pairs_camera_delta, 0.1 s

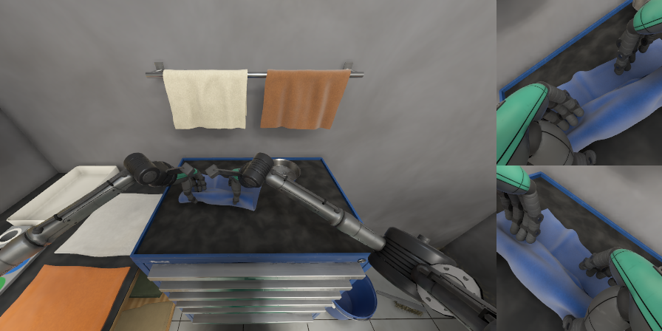R -50 101 569, -21 80 57, -18 -60 78, 68, tips 13 20 124, 21 104 125, 4 102 126, -12 107 122, -26 96 106. L -171 98 570, 21 80 57, -18 60 -78, 44, tips 13 -19 125, 20 -82 127, 5 -75 128, -11 -76 126, -26 -80 110. Base. Head 0 36. Camera 579, 0 -79 -61

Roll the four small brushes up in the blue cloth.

R: position x=+0 y=+0 z=+0 grip=+1 thumb thumb_x=+0 thumb_y=-1 thumb_z=+0 index index_x=+0 index_y=-1 index_z=+0 middle middle_x=+0 middle_y=+3 middle_z=-1 ring ring_x=+0 ring_y=+0 ring_z=+0 little little_x=+0 little_y=+2 little_z=-1 | L: position x=+0 y=+1 z=+1 rotation rx=-0.2 ry=+0.0 rz=+0.0 grip=+4 thumb thumb_x=+0 thumb_y=-1 thumb_z=+0 index index_x=+0 index_y=-5 index_z=+0 middle middle_x=+0 middle_y=-5 middle_z=+1 ring ring_x=-1 ring_y=-5 ring_z=+0 little little_x=+1 little_y=-4 little_z=-1 | base forward=+0 left=+0 turn_left=+0.0 | head pan=-0.1 tilt=+0.0
